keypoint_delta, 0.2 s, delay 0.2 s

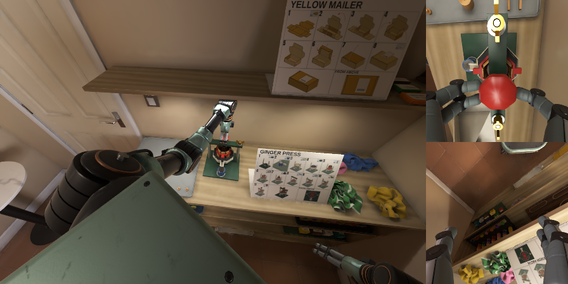R 445 669 17, 17 97 19, -75 0 66, 126, tips 0 -75 146, 12 74 147, -12 74 147. L 67 618 580, 0 100 -1, 22 1 98, 46, tips 0 34 133, 12 -30 130, -12 -29 130. Base. Head 41 48. Camera 1705, 0 74 67, 100 0 0

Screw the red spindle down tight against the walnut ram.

R500500500500500500500500500 L500498499503500512496501493t500506507i500495504m500493505 B500500500 E499500
